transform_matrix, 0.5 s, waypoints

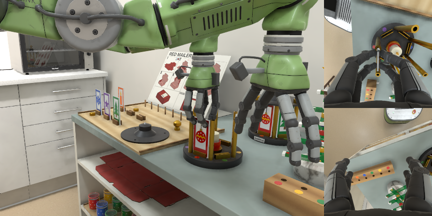R 485 -332 175, 0 0 -100, 0 100 0, 126, tips 18 -74 147, 18 74 147, -18 74 147, -18 -74 147. L 496 -43 124, 1 -2 -100, 90 44 0, 1, tips 18 8 146, 18 -9 146, -18 -8 147, -18 9 147. Base. Camera 145 -712 353, 32 91 -25, 94 -33 1
right matrix: -1.000 0.000 -0.002 0.485 0.000 1.000 0.001 -0.332 0.002 0.001 -1.000 0.175; gripper: 0.126; thumb: 0.018 -0.074 0.147; index: 0.018 0.074 0.147; middle: -0.018 0.074 0.147; ring: -0.018 -0.074 0.147
left matrix: -0.441 0.897 0.013 0.496 0.897 0.441 -0.017 -0.043 -0.021 0.004 -1.000 0.124; gripper: 0.001; thumb: 0.018 0.008 0.146; index: 0.018 -0.009 0.146; middle: -0.018 -0.008 0.147; ring: -0.018 0.009 0.147
base: 0.000 0.000 0.000

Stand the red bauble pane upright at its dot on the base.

right matrix: -1.000 0.000 -0.003 0.485 0.000 1.000 0.000 -0.332 0.003 0.000 -1.000 0.175
left matrix: -0.441 0.897 0.013 0.496 0.897 0.441 -0.017 -0.043 -0.021 0.004 -1.000 0.125; gripper: 0.013; thumb: 0.018 0.014 0.146; index: 0.018 -0.015 0.146; middle: -0.018 -0.015 0.147; ring: -0.018 0.016 0.147
